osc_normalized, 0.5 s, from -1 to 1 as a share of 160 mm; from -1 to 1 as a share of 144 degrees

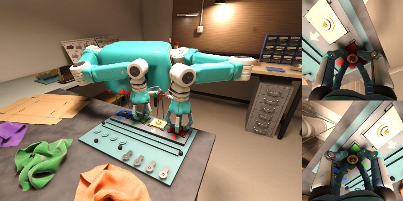R 394 127 846, 0 0 -100, 95 -31 0, 34, tips 0 -24 123, 24 0 123, 0 23 123, -23 0 123. L 447 299 845, 2 0 -100, -100 8 -2, 34, tips 0 23 123, 24 0 123, 0 -24 123, -23 0 123. Base. Camera 954 319 1221, -86 -22 -46, -23 97 -3

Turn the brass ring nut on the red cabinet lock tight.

[0.004, 0.001, 0.000, -0.001, 0.002, 0.417, 0.47, 0.000, 0.000, 0.000, 0.000, 0.000, 0.000, 0.000, 0.000, 0.000, 0.000, 0.000, 0.000, -0.004, 0.001, 0.000, -0.005, 0.003, 0.412, 0.48, 0.000, 0.000, 0.000, 0.000, 0.000, 0.000, 0.000, 0.000, 0.000, 0.000, 0.000, 0.000, 0.000, 0.000, 0.000]
